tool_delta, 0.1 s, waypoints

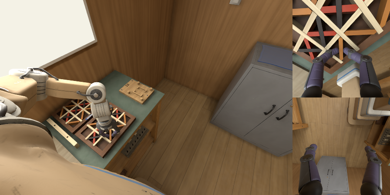R 450 347 -62, 0 100 0, -85 0 52, 126, tips 0 -74 146, 0 74 147. L -193 662 310, -5 100 -1, 98 5 20, 10, tips 0 13 145, 0 -13 146. Base. Head 31 49. Camera 691, 0 75 66, 100 0 0

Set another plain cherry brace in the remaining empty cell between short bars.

R500501500500500500500 L500499497500499500505t500501500i500495501 B500500499 E497500
